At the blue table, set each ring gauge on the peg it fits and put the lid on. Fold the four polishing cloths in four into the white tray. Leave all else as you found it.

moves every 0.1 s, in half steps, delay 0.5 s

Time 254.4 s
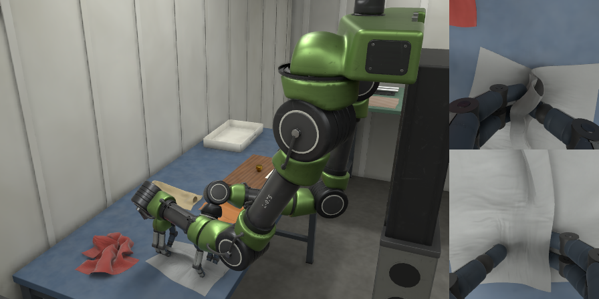C522 R482707504500600501548499588034t500474645i512525647m488524647e575659527 L449704524499600498548502588000t500505642i512494644m488493644e507650454

Rt500504500i500495500m500495500
Rt500504501i500495500m500495500
Rt500504501i500495500m500495500
Rt500504500i500495500m500495500
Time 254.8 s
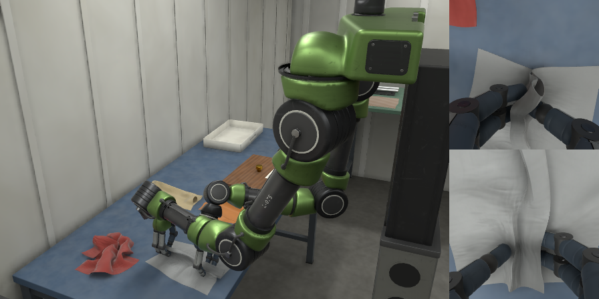C522 R482707505500600501548499588024t500478645i512520647m488519647e575659527 L449704524499600498548502588000t500505642i512494644m488493644e507650454

Rt500505500i500494500m500495500
Rt500505500i500494500m500495500
Rt500505500i500494500m500495500
Rt500505500i500494500m500494500
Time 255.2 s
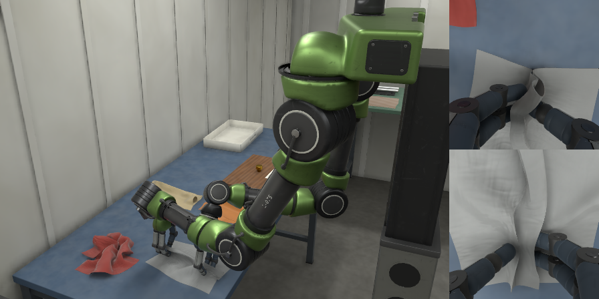C522 R482706505500600501548499588014t500483645i512514647m488513647e575659527 L449704524499600498548502588000t500505642i512494644m488493644e507650454

Rt500506500i500494500m500494500
Rt500501499i500493499m500493499
Rt500510496i500491496m500491496
Rt500519491i500485493m500485493
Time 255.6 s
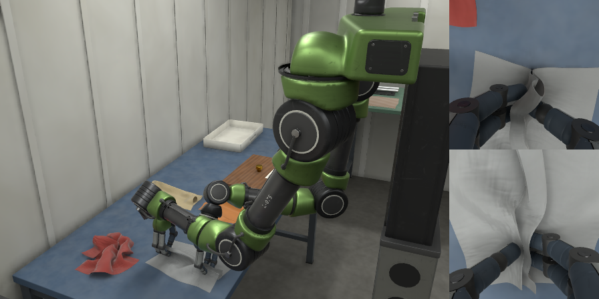C522 R482706504500600501548499588003t500488646i512508647m488508647e575659527 L449704524499600498548502588000t500505642i512494644m488493644e507650454

Rt500525487i500481490m500482490
hold
hold
hold
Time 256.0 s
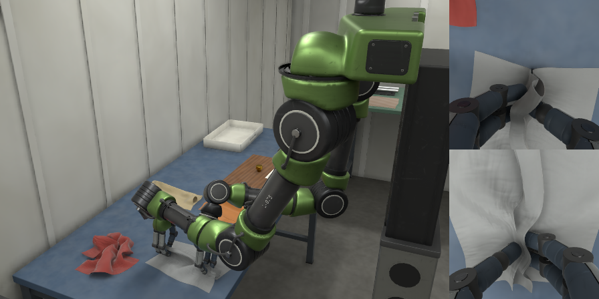C522 R482706505500600501548499588000t500488647i512505648m488505648e575659527 L449704524499600498548502588000t500505642i512494644m488493644e507650454

R504496498 L502496500
R504488498 L502492500
R506480498 L500488500
R506476496 L500486498
R506472494 L500480496
R506466494 L500474494
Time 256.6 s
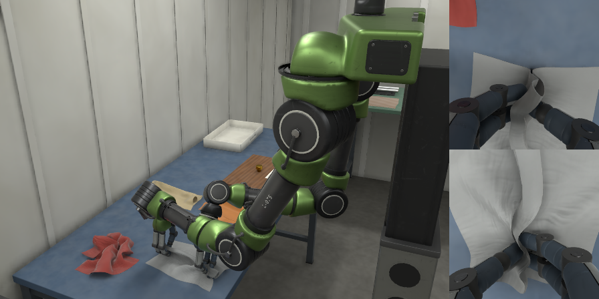C522 R482706504500600501548499588000t500491645i512504647m488503647e575659527 L449704524499600498548502588000t500505642i512494644m488493644e507650454

R504460492500498500500 L498466492500498500500
R504458490 L496460490
R504456490 L496456488
R506454490500498500500 L496456488500498500500
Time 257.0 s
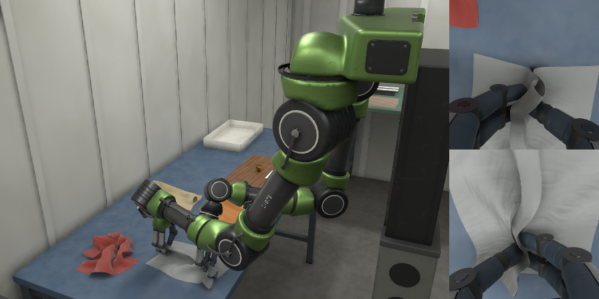C522 R482704504500600501548499588000t500491645i512504647m488503647e576659527 L448702524499600498548502588000t500505642i512494644m488493644e507650454

R506454490 L496456488
R506454488500498500500 L496454488
R504454488 L496454488500498500500
R504454488500498498500 L496454488
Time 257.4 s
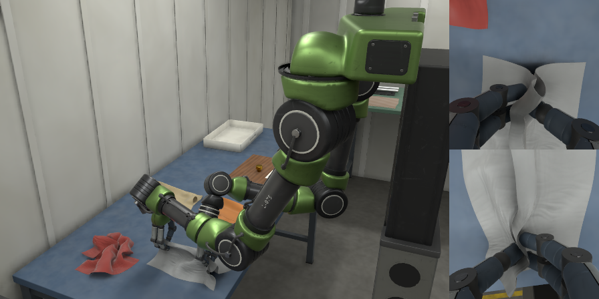C522 R483698503500600501547499588000t500491645i512504647m488503647e575659527 L448697523499600498547502588000t500505642i512494644m488493644e507650454

R506454490 L496456488
R506454488500498500500 L494454488500498500500
R508454488500498500500 L494454488
R508458488500498500500 L496456490
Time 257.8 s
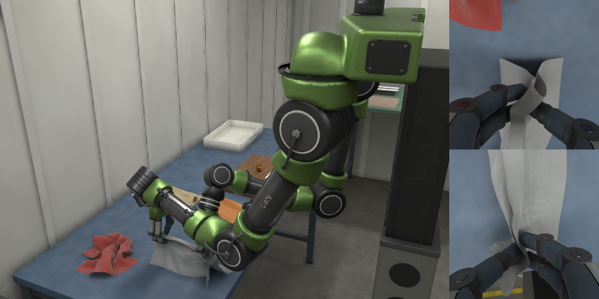C522 R483690501500600501547499588000t500491645i512504647m488503647e573659527 L447690521499600498546502589000t500505642i512494644m488493644e506650454

R506470492 L498470494m500512495
L498484498
hold
hold
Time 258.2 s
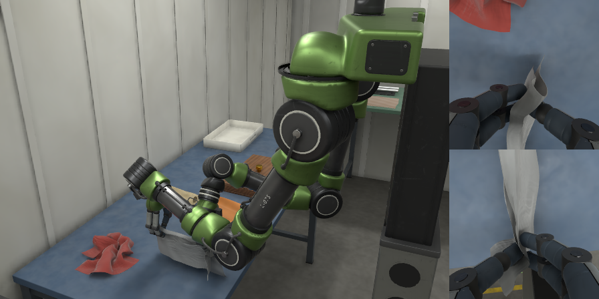C522 R484682500501600501546499589000t500491645i512504647m488503647e571659526 L446682519499600498546502589000t500505642i512494644m488493645e505649454

Li500511495
hold
hold
hold
